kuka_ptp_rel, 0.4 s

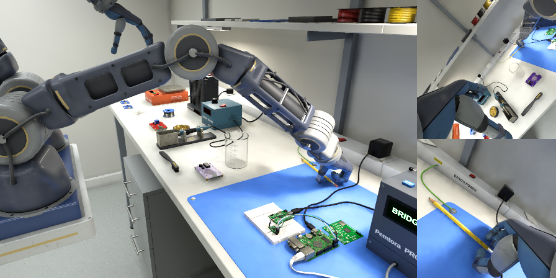R joints 15 65 -8 66 60 23 -51, 895 -294 902, 5 22 -97, 98 -19 0, 12, tips 14 22 90, 14 57 91, 5 36 63, -9 34 56. L joints -2 -28 10 131 -4 40 14, 485 65 1244, 0 0 -100, -100 0 0, 81, tips 13 10 103, 18 -89 104, 3 -89 105, -11 -90 102. Torso joints 597. Camera 295 -782 1325, 40 83 -38, 90 -45 -2

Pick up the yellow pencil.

R: PTP_REL {A1 0.13, A2 0.28, A3 0.21, A4 -0.12, A5 0.09, A6 -0.18, A7 -0.25}
R: GRIP(12.4)
